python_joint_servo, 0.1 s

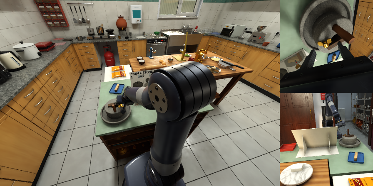R joints -7 15 110 23 24 1, 494 92 136, 51 23 -83, 12 94 33, 68. Torso joints 424. Base. Head -20 42. Camera 19 125 656, 70 -25 -67, -34 -94 0
arm.servo_j([-0.126, 0.260, 1.919, 0.404, 0.425, 0.012])
arm.gripper.move(0.068)
torso.move(0.424)
base.move(0.000, 0.000, 0.000)
head.move(-0.348, 0.733)

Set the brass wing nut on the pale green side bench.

arm.servo_j([-0.129, 0.295, 1.930, 0.414, 0.393, 0.009])
